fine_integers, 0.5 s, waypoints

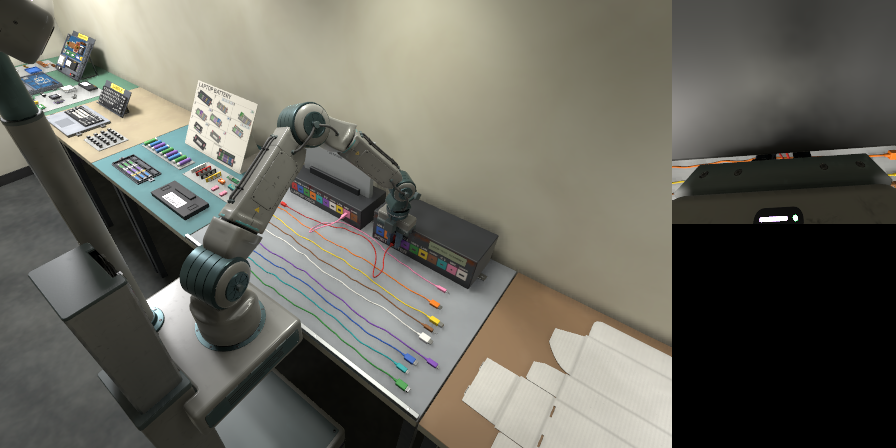R 608 -114 52, 1 0 -100, -2 -100 0, 18. Base. Camera -180 -532 890, 58 49 -66, 64 -77 -1
60825,-11375,5185,-31384,310,-192,1752,0,0,0

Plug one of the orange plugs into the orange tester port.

59481,-12762,8693,-31233,3243,-213,2384,-25,0,3
